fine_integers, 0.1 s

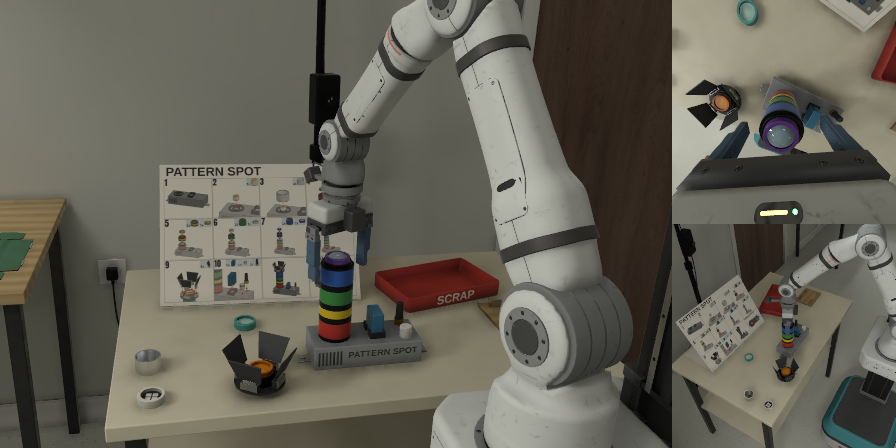R 206 -472 182, 1 0 -100, -87 -48 -1, 102. Base. Camera 478 619 666, -22 -91 -34, -97 22 4
20562,-47172,18200,-27045,15937,-101,10210,0,0,0

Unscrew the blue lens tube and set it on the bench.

20564,-47173,16582,-27095,15901,-120,10210,4,0,-1
